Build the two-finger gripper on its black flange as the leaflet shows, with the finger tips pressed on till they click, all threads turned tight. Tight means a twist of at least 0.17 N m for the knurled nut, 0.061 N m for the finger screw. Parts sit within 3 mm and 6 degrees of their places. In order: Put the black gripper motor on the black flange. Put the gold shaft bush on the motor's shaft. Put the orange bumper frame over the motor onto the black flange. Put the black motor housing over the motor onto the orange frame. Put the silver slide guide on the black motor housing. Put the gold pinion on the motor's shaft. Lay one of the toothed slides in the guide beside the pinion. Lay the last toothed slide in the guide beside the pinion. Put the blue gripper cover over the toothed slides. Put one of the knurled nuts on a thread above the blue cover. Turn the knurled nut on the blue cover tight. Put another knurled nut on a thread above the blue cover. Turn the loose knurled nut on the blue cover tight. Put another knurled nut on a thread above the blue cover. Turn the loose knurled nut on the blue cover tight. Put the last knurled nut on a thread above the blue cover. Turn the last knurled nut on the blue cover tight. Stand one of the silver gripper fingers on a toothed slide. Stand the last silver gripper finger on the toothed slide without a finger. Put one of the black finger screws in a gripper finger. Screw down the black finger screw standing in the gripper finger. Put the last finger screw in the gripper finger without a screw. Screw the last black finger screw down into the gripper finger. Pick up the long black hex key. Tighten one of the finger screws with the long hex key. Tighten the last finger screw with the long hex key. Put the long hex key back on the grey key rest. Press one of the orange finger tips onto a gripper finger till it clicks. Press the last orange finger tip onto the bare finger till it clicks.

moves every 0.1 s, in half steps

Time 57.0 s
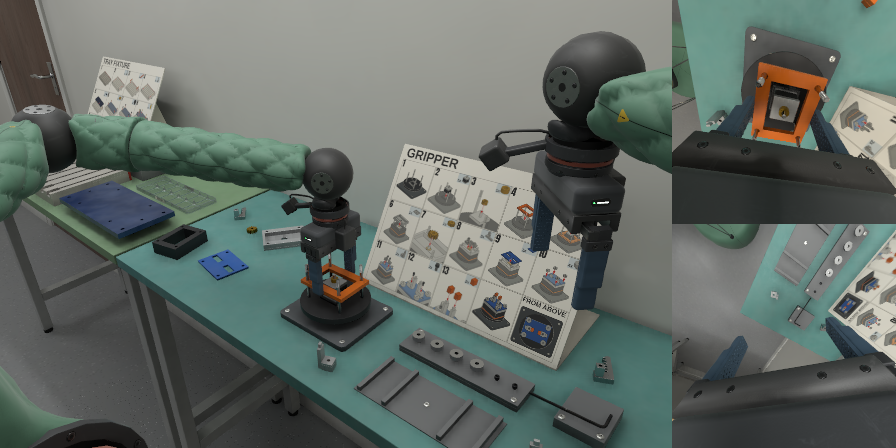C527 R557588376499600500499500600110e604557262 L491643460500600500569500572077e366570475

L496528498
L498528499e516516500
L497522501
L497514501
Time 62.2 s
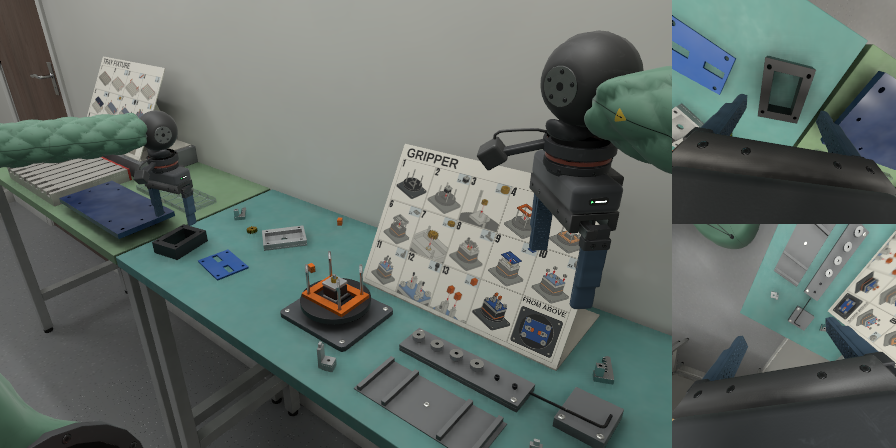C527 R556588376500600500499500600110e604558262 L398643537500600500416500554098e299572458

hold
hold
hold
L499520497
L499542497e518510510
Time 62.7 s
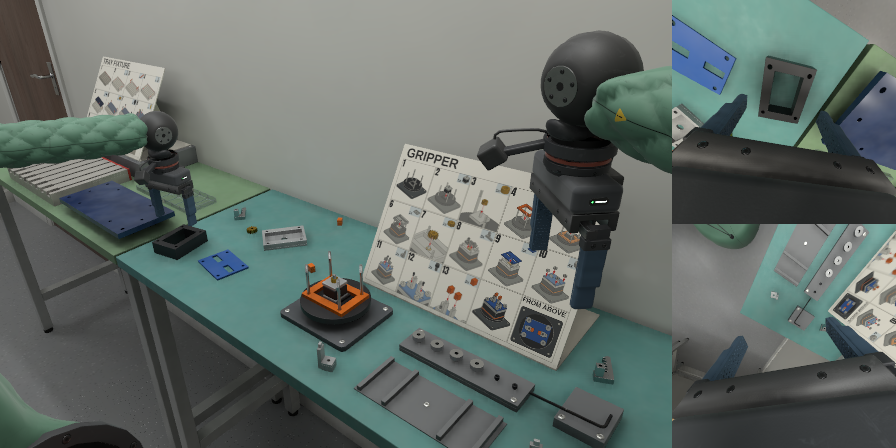C527 R556588376500600500499500600110e604558262 L398644537500600500416500554098e299572458

L499554497
L501550498
L500546496
L499532497
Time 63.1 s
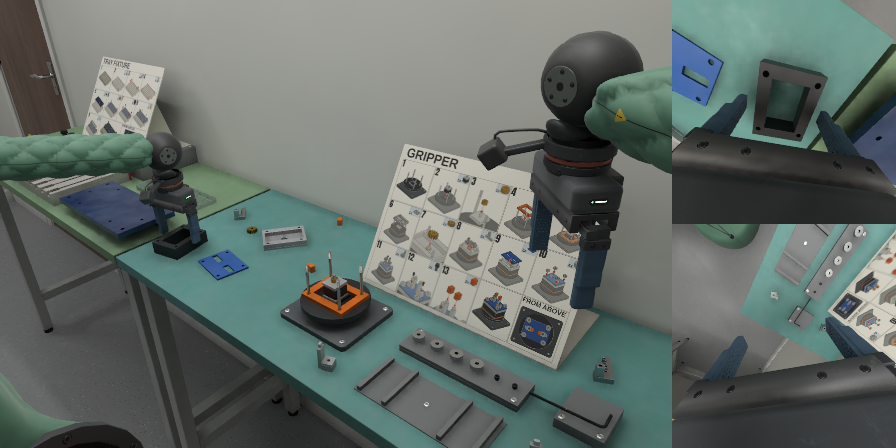C527 R556588376500600500499500600110e604558262 L398656537500600500416500554098e300575459

L499516497
L499502497
hold
L499496497500500500460
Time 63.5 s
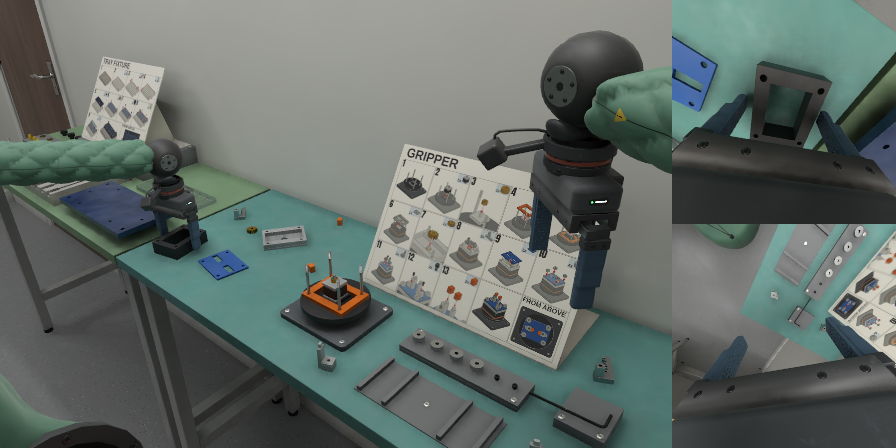C527 R556588376500600500499500600110e604558262 L398658537500600500416500554098e301576459

L501496498500500500460
L501496498500500500460
L499496497500500500460
L499496497500500500490
L499496497500500500490
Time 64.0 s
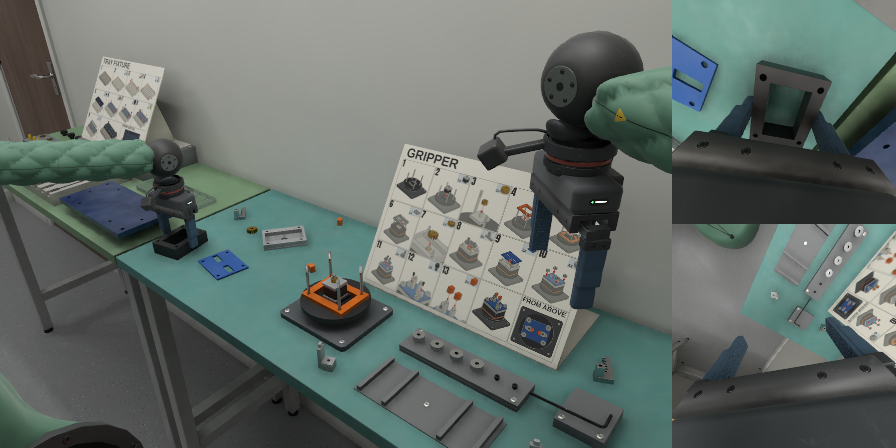C527 R556588376500600500499500600110e604558262 L398658537500600500416500554077e301576459

L499496497500500500490
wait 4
L500490500
L501480498
L507472492500502500500
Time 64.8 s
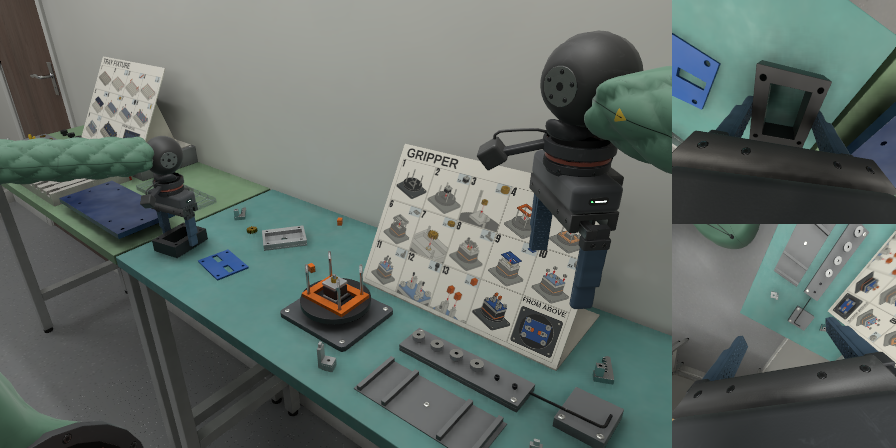C527 R556588376500600500499500600110e604558262 L398656537500600500416500554077e301576459

L512466486500506500500
L525458475500514500500e519488511
L540456465500522500500e524482511
Re502500513 L557458451500532500500e532484513
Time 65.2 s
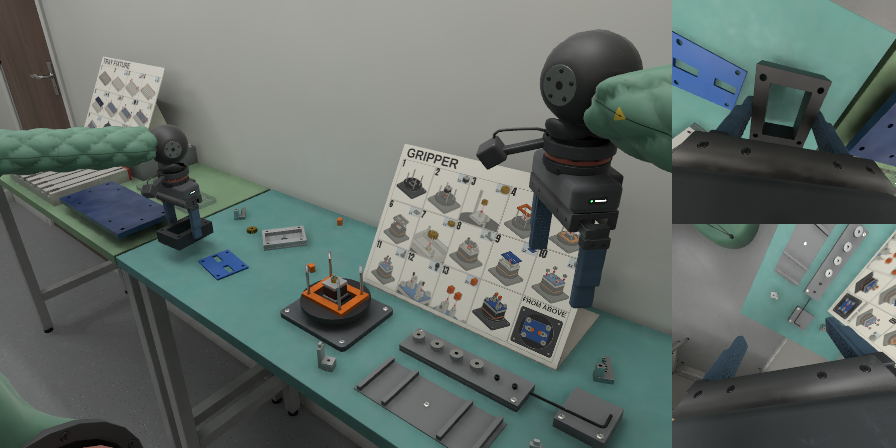C527 R556588376500600500499500600110e604558262 L403649532500600500421500562077e301572459

L570464440500538500500e536492518
L582462431500544500500e543490521
L585470424500548500500e553492525
L591466422500550500500e559486526
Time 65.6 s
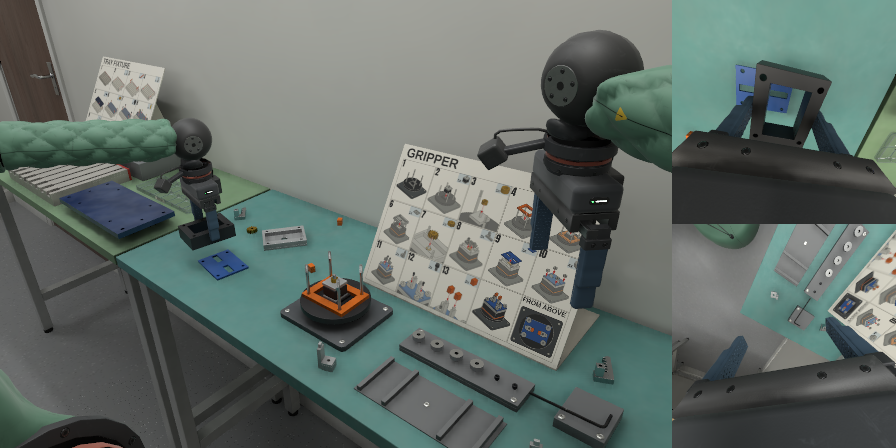C527 R556588376500600500499500600110e604557261 L423642517500600501449499586077e307570462

L591468422500550500500e563490526
L591464422498550499500e568488526
L588466423498548499500
L588466423500548500500
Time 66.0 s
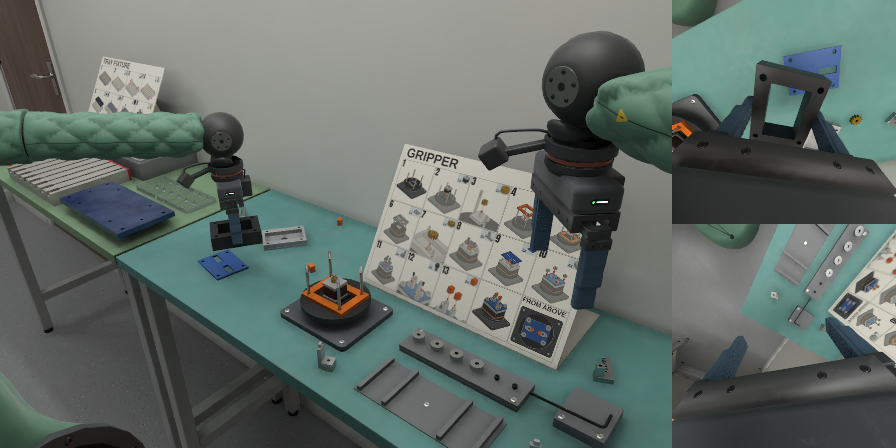C527 R557588376499600500499500600110e604558262 L442635501500600500483500599077e319567466

L588468423500550500500e578490525
L588468423500550500500e583486523
L587468425498548499500e582488520
L587468425498548499500e592490519
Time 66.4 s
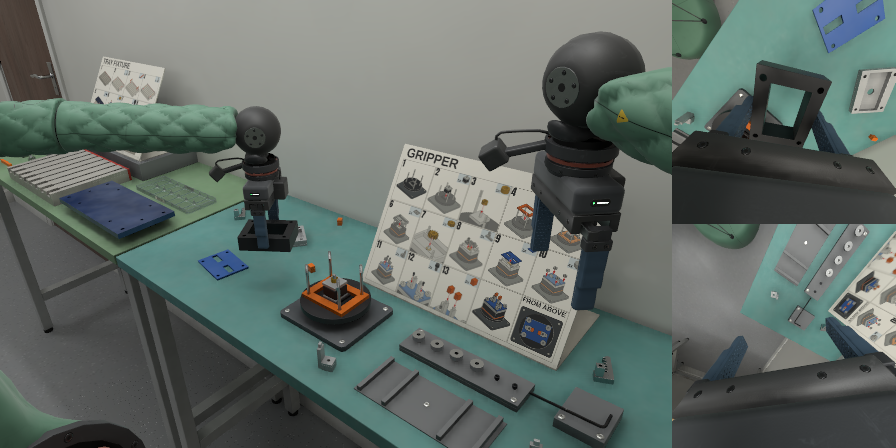C527 R557588376499600500499500600110e604558261 L462629484500600500520500598077e334563471

L586466427500548500500e592490516
L584468426500548500500e593488513
L584470426500548500500e593490510
L572476435501542498500e586496506
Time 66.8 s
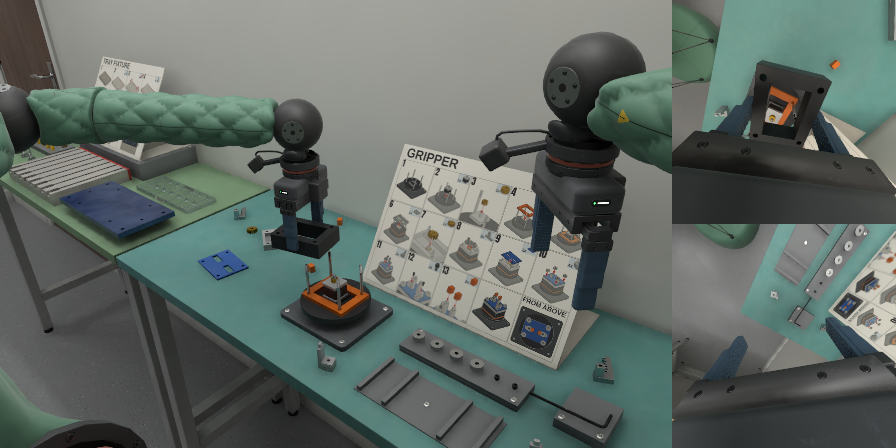C527 R557589376499600500499500600110e604558262 L479624471499600500550500586077e353560474

L562484445499536497500e573500504
L546496457498528499500
L534506466500520500500
L520516481500512500500
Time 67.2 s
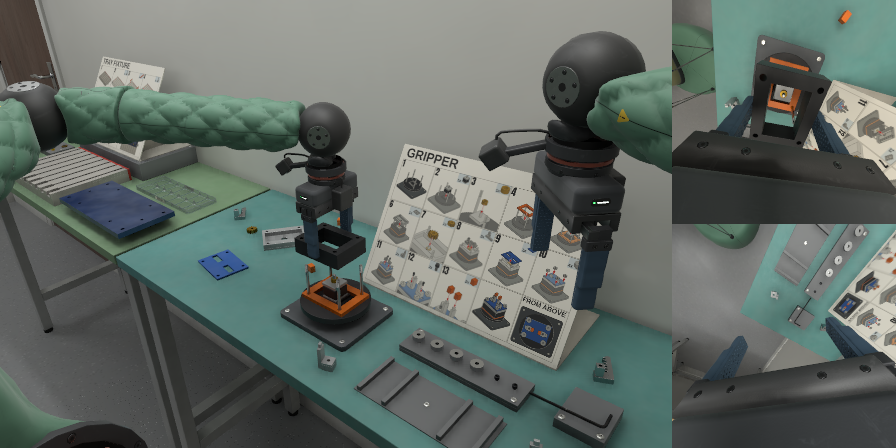C527 R557588376499600500499500600110e604558262 L491624460500600500569500573077e365559474

L507516492
L499514497
L496510498501500498500
L496504498
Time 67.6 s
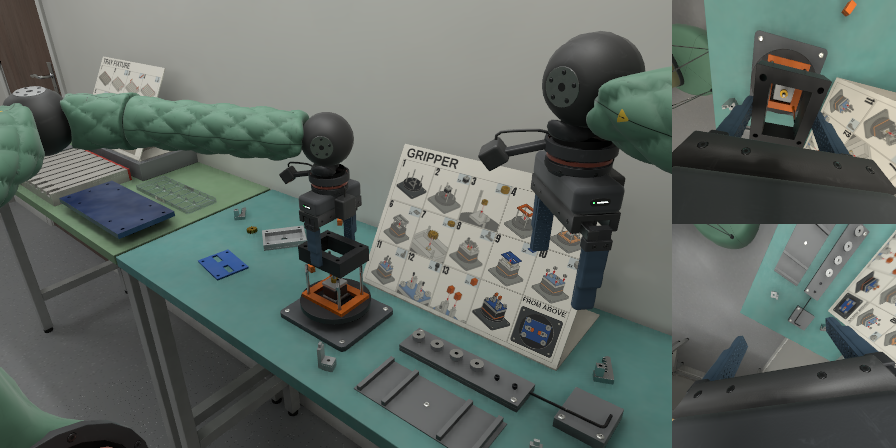C527 R557588376499600500499500600110e604558262 L492627460500600500570500572077e366562475

hold
hold
L497498501
hold
L495498502
